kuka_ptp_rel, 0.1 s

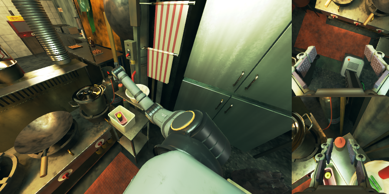R joints 37 27 80 3 -76 -154, 687 -482 381, 61 -41 -68, -56 -83 0, 34. L joints 19 120 131 103 -72 -123, 424 345 546, 41 15 -90, 31 -95 -2, 106. Torso joints 841. Camera 101 -66 823, 44 -59 -68, -80 -60 0

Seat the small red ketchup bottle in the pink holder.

R: PTP_REL {A1 0.76, A2 -0.37, A3 -2.81, A4 -0.35, A5 2.13, A6 -0.30}
L: PTP_REL {A1 0.16, A2 -0.32, A3 0.05, A4 -0.18, A5 -0.30, A6 0.05}
